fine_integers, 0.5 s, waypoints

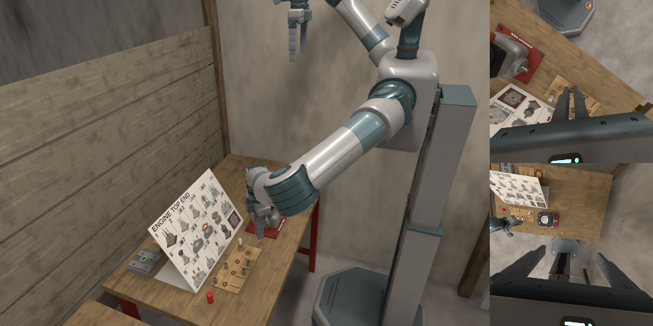R 438 -60 705, 0 0 -100, 0 -100 0, 128. L 438 392 147, 1 0 -100, -70 71 0, 11. Base. Camera 63 1199 977, 39 -77 -50, -90 -42 -6
43811,-6030,70480,31402,-3,-35,12800,43792,39200,14738,-11872,29020,19,1086,0,0,0

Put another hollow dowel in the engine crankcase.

43816,-6041,70486,31418,-5,-16,12800,46046,24901,24180,-14829,27680,4,0,-9,-11,-4
